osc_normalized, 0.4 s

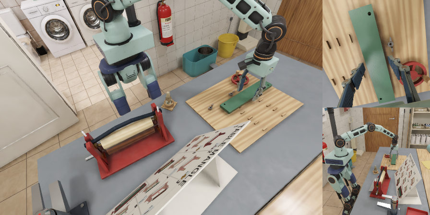R 574 372 868, 0 0 -100, -100 -1 0, 70. Base. Camera 848 -196 1407, -60 27 -75, 52 85 -11

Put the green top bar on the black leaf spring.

[0.000, -0.002, -0.048, 0.000, 0.000, 0.000, -0.01, 0.000, 0.000, 0.000]
